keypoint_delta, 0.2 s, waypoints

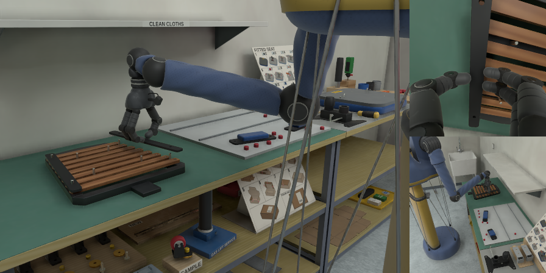R -206 370 1219, 0 100 1, -61 1 -79, 22, tips 0 -25 159, 15 20 160, -15 20 160. Base. Camera 1199, 0 28 96, 100 0 0

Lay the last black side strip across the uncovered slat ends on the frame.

R500502498490500488508499511t500505498i500496498m500496498 B500500500
